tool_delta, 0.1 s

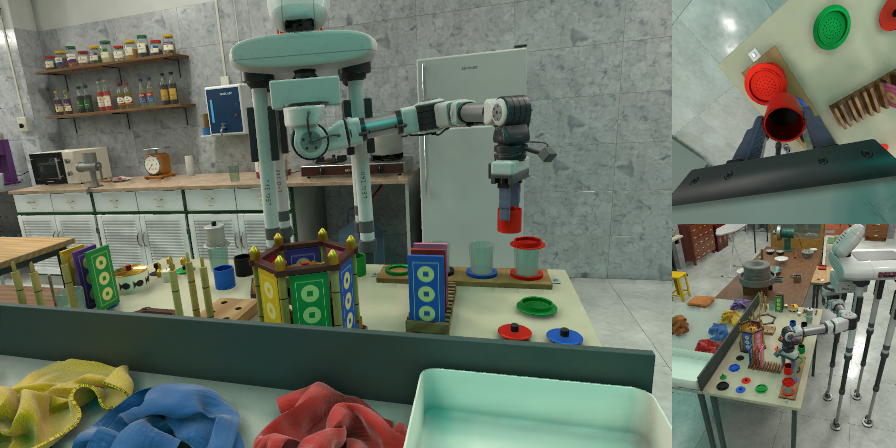R 377 246 1007, 0 100 0, -63 0 -77, 51. Base. Camera 416, -2 24 97, 100 8 0

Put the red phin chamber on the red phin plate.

R527480503500501500495 B500500500
